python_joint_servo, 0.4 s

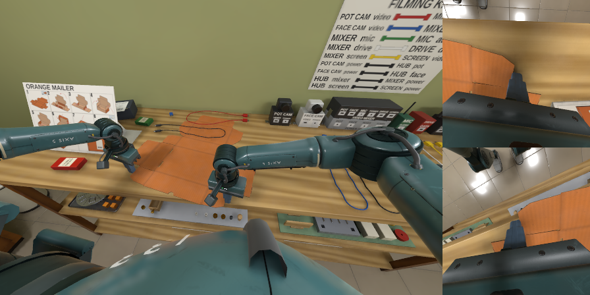R joints 83 4 -107 95 -98 77 -81, 356 47 14, -1 -6 -100, 10 99 -6, 0. L joints 90 77 -113 98 -97 68 -163, 398 462 15, -1 7 -100, 10 99 7, 0. Torso joints 477. Base. Head 12 44. Camera 110 18 508, 70 15 -70, 21 -98 0
right.servo_j([1.449, 0.063, -1.861, 1.658, -1.707, 1.342, -1.409])
right.gripper.move(0.000)
left.servo_j([1.565, 1.348, -1.978, 1.703, -1.695, 1.195, -2.850])
left.gripper.move(0.000)
torso.move(0.477)
base.move(0.000, 0.000, 0.000)
head.move(0.214, 0.770)

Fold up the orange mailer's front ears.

right.servo_j([1.465, 0.157, -1.871, 1.761, -1.723, 1.332, -1.401])
left.servo_j([1.560, 1.326, -1.966, 1.783, -1.721, 1.213, -2.747])
